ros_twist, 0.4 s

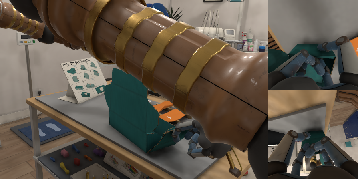R 482 -357 913, 18 75 -64, -47 64 61, 42, tips 0 -27 179, -18 0 128, 0 35 179, -35 0 179. L 609 18 871, -6 3 -100, 90 44 -4, 24, tips 0 32 165, -26 2 112, 1 -11 180, -11 1 180. Base. Camera -178 -658 1308, 75 59 -29, 63 -78 3

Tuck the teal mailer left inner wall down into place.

right_twist: {linear: {x: 0.039, y: 0.117, z: 0.029}, angular: {x: 0.07, y: -0.01, z: -0.01}}
right_gripper: {position: 0.042}
right_thumb: {thumb_x: 0.000, thumb_y: 0.000, thumb_z: 0.000}
right_index: {index_x: -0.013, index_y: 0.000, index_z: -0.022}
right_middle: {middle_x: 0.000, middle_y: 0.000, middle_z: 0.000}
right_ring: {ring_x: 0.000, ring_y: 0.000, ring_z: 0.000}
left_twist: {linear: {x: 0.000, y: -0.002, z: 0.001}, angular: {x: 0.04, y: -0.01, z: 0.00}}
left_gripper: {position: 0.022}
left_thumb: {thumb_x: 0.000, thumb_y: 0.003, thumb_z: -0.006}
left_index: {index_x: -0.003, index_y: -0.016, index_z: 0.002}
left_middle: {middle_x: 0.000, middle_y: 0.000, middle_z: 0.000}
left_ring: {ring_x: 0.000, ring_y: 0.000, ring_z: 0.000}
cmd_vel: {linear: {x: 0.000, y: 0.000}, angular: {z: 0.000}}
